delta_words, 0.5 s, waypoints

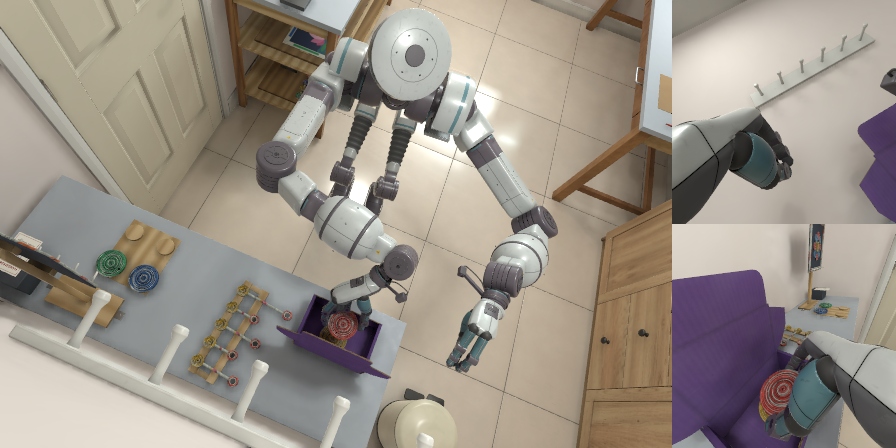R 163 1180 211, -7 82 -57, -99 0 11, 54, tips 23 7 153, 21 107 154, 9 56 79. L 407 994 95, -46 49 -74, 26 87 42, 0, tips 20 -50 153, 30 -65 155, 6 -64 154. Base. Camera 1285, 11 91 40, 99 -12 0

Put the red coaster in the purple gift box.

R left 10 down 60 near 20 close 15t500508500i501494500m500499501 L right 0t501499499i500502499m500501500 B501500500
